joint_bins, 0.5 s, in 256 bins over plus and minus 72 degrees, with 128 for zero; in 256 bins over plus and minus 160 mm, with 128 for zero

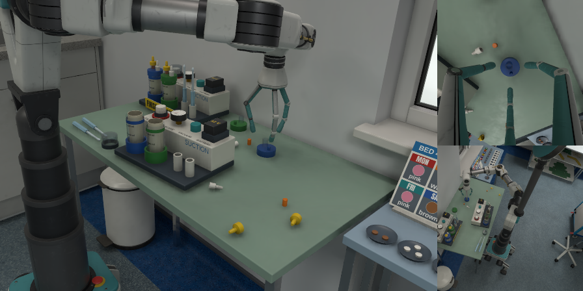R joints 88 46 -101 78 -90 77 -87, 593 -245 872, 0 0 -100, 50 -87 0, 76, tips 0 -45 199, 38 22 200, -38 22 200. Torso joints 383. Base. Camera -241 -1096 1394, 55 72 -44, 80 -59 3

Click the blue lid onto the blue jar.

127 127 128 127 128 127 128 112 128 128 128 128 128 128 128 128 128 128 128 128 128
